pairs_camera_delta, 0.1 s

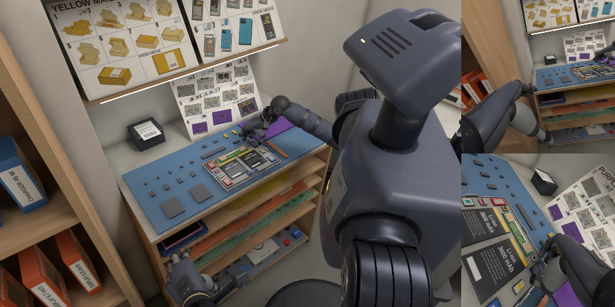R 86 -40 1227, 5 76 65, -90 -25 36, 7, tips 18 31 107, 18 63 108, 6 44 74, -10 40 65, -22 39 58. L -69 276 710, 19 27 94, 72 61 -32, 96, tips 15 12 123, 21 -106 124, 4 -106 125, -13 -107 122, -28 -104 102. Camera 817, -4 -75 -66

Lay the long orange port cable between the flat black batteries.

R: position x=+15 y=-7 z=+4 rotation rx=-0.5 ry=-10.5 rz=-9.2 grip=+1 thumb thumb_x=+0 thumb_y=+0 thumb_z=+0 index index_x=+0 index_y=+0 index_z=+0 middle middle_x=+0 middle_y=+0 middle_z=+0 ring ring_x=+0 ring_y=+0 ring_z=+1 little little_x=+1 little_y=+0 little_z=+1 | L: position x=+0 y=+0 z=+0 rotation rx=+0.0 ry=+0.0 rz=-0.1
